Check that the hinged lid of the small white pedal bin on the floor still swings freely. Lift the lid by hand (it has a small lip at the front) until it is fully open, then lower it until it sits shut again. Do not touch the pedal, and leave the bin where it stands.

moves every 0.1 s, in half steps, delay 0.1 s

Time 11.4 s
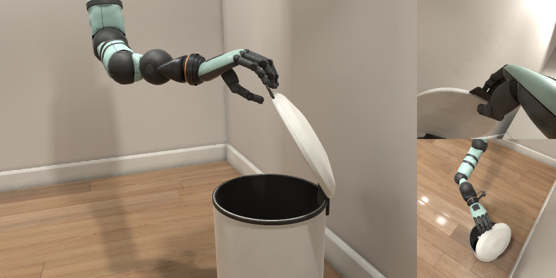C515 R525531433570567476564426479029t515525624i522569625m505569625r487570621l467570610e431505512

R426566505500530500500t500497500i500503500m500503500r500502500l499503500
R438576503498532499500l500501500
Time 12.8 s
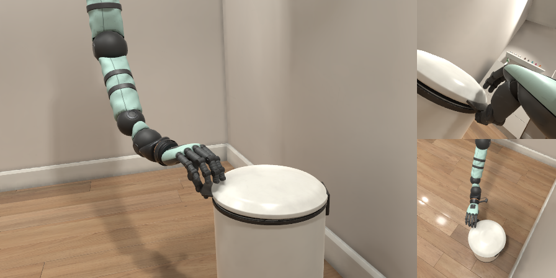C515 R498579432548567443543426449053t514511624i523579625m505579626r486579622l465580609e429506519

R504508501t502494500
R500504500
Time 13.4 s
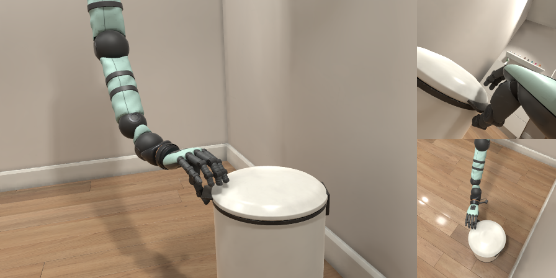C515 R498582432548567443543425449070t515503624i524588625m505588626r485589622l463588609e431506516

R484500508t500501500i500501500m500501500r500501500l500501500
R470500517t500497500i500503500m500503500r500503500l499503499
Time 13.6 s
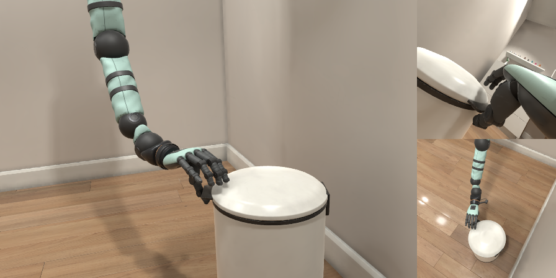C515 R498582432548567443543426449071t515503624i524590626m505590626r485590622l463589609e430506517

R456496525t500499500i500500499m500500499r500499500l500501500
R444486531t500497500i500503500m500503500r500503500l499503499
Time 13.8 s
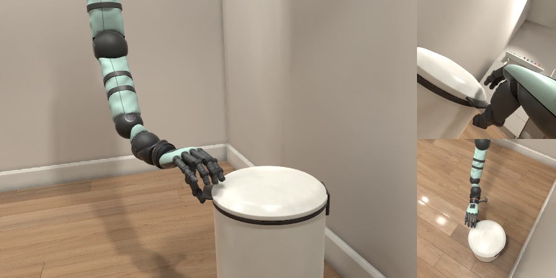C515 R495582434548567443543426449072t515503624i524590626m505590626r485591622l463590609e429506519

R435472533t500498500m500501500r500499500l500501500
R434458535t500497500i500504500m500504500r500504500l499503499
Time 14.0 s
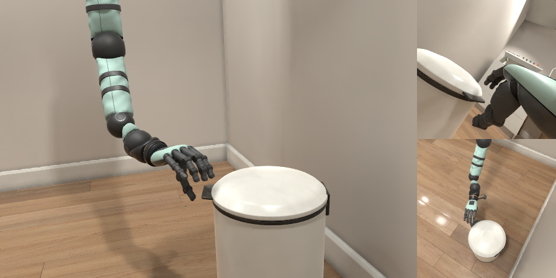C515 R491581436548567443543426449074t515502624i525591625m505591625r485591622l463591608e426507525

R440446533t500494500i500505500m500506500r499506500l499504498
R448442529t500498500i500502500m500503500r500504500l500502499
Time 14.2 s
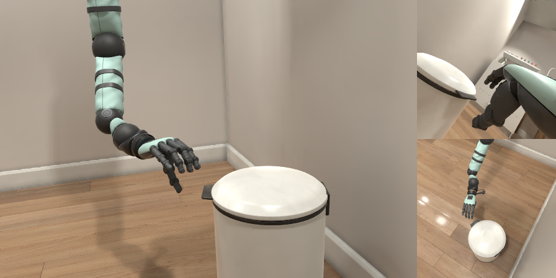C515 R481576441548567443543426449078t515500624i525594625m505593625r485592622l462593608e425506534

R458444523t500496500i500504500m500504500r500504500l499503498
R468454516t500498500i500502500
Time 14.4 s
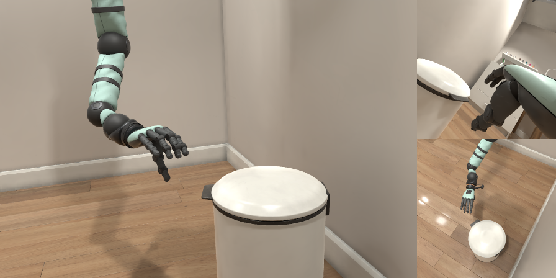C515 R475569444548567443543426449085t515496624i525597625m505597625r485597622l462593607e428505542

R480468510t500495500i500505500m500506500r500505500l499506497
R489482504t501494499m500506500r499506500l499506497
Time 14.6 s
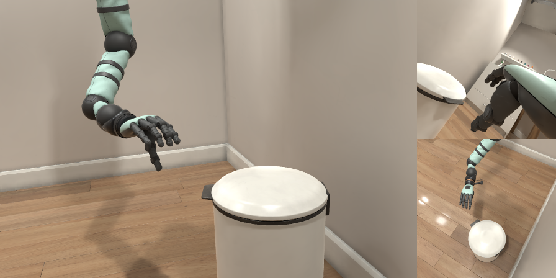C515 R471564446548567443543426449089t515495624i525599625m505598625r485599622l462593607e431504546

Ri500504499m500505500l499506497
R498500499l499506497
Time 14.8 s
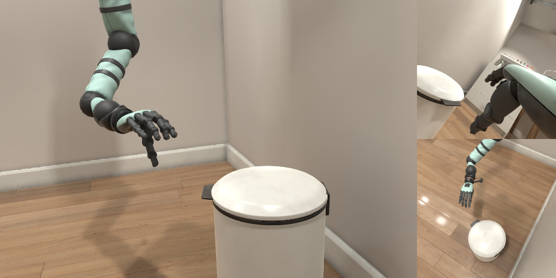C515 R470561447548567443543426449096t515491624i526602625m505602625r484602622l462595607e433504547

Rt500499500
Ri500501500l499504498
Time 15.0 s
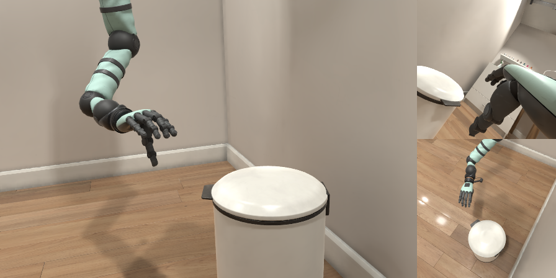C515 R470561447548567443543426449096t515489623i526603625m505604625r484604622l462596606e433504547

hold
hold
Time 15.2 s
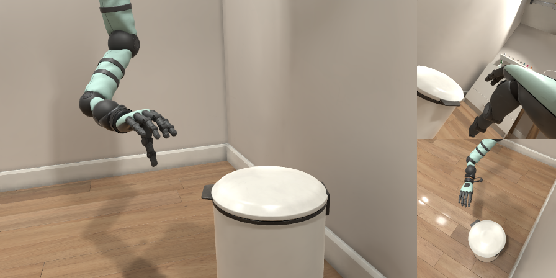C515 R470561447548567443543426449096t515489623i526604624m505605625r484604622l461599605e433504547

R498500499
hold
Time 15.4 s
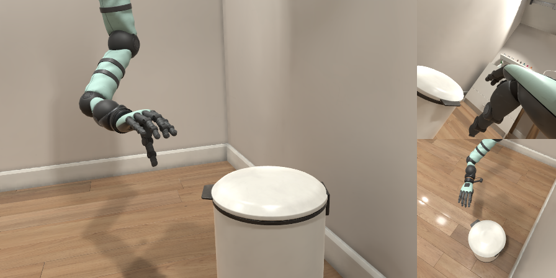C515 R470561447548567443543426449096t515489623i526604625m505605625r484604622l461601604e433504547

hold
hold
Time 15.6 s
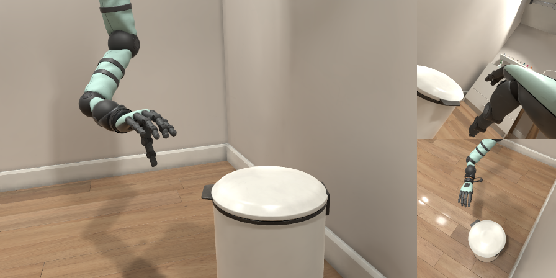C515 R470561447548567443543426449096t515489623i526604625m505605625r484604622l461601604e433504547

hold
hold
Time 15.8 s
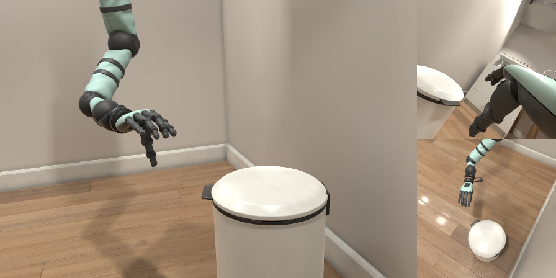C515 R470561447548567443543426449096t515489623i526604625m505605625r484604622l461601604e433504547

hold
hold
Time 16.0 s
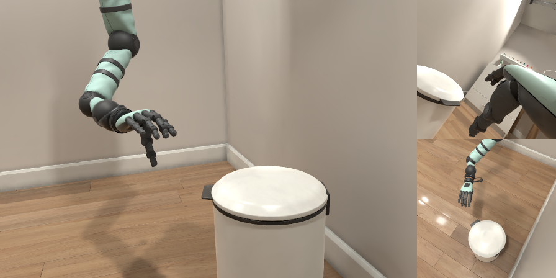C515 R470561447548567443543426449096t515489623i526604625m505605625r484604622l461601604e433504547

hold
hold
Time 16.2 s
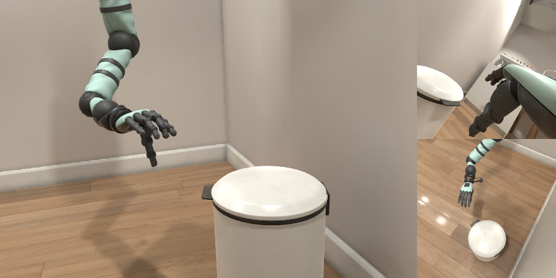C515 R470561447548567443543426449096t515489623i526604625m505605625r484604622l461601604e433504547

done
